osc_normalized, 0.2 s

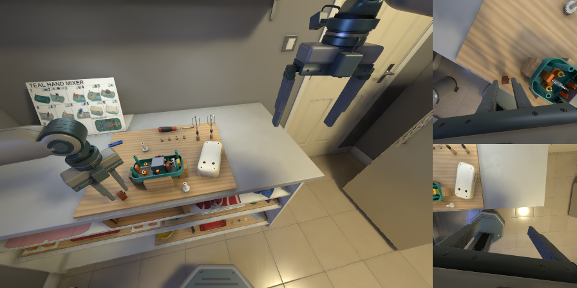R 451 -224 1194, 0 0 -100, 0 -100 0, 128. L 392 352 929, 0 0 -100, 79 -62 0, 36. Base. Camera 137 1 1407, 73 0 -69, 0 -100 0

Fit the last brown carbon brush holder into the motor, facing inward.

[0.000, 0.000, 0.000, 0.000, 0.000, 0.000, -1.00, 0.001, -0.004, -0.021, 0.000, 0.000, 0.000, 0.44, 0.000, 0.000, 0.000]
